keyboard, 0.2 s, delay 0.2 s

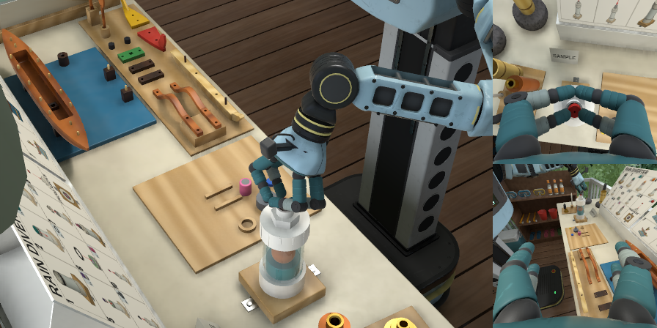R -129 747 1431, 32 41 -85, -94 2 -34, 112, tips 19 -66 131, 19 66 131, -19 66 131, -19 -66 131. L 41 855 776, -37 88 -30, -63 0 77, 0, tips 19 7 108, 19 -7 108, -19 -13 109, -19 12 109. Base. Camera 1080, 0 70 71, 100 0 0

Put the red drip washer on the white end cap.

-
